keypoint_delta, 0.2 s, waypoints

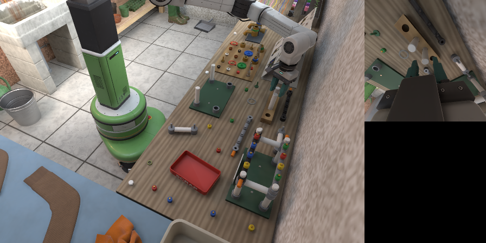R 426 700 829, 0 100 0, 56 0 -83, 39. Base. Camera 837, 1 74 68, 100 -1 0

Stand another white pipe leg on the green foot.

R499523500 B500500500
